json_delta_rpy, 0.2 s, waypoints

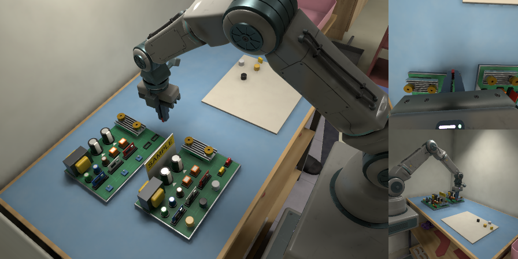R 633 23 77, 0 0 -100, -100 -8 0, 6. Base. Camera 164 503 774, 39 -52 -76, -84 -54 -6

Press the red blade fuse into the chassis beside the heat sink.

{"arm": {"position": {"x": 4.5, "y": 40.6, "z": -11.1}, "rotation": {"roll": 0.0, "pitch": 0.0, "yaw": -6.5}, "grip": 0.00}, "base": {"forward": 0.2, "left": 0.0, "turn_left": 0.0}}
